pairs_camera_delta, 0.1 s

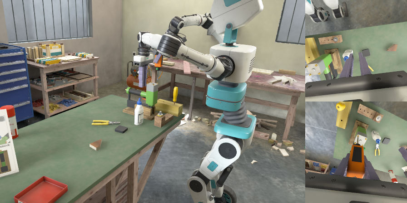R 30 -261 1551, -45 78 44, -32 31 -89, 42. L -56 -96 1378, -6 94 35, -51 27 -82, 19. Base. Camera 1429, 5 -94 -35

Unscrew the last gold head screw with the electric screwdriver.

R: position x=-2 y=+10 z=+4 rotation rx=-0.2 ry=+0.0 rz=-0.2 grip=-10 | L: position x=-1 y=+1 z=+1 rotation rx=+0.0 ry=+0.0 rz=-0.1 grip=-1
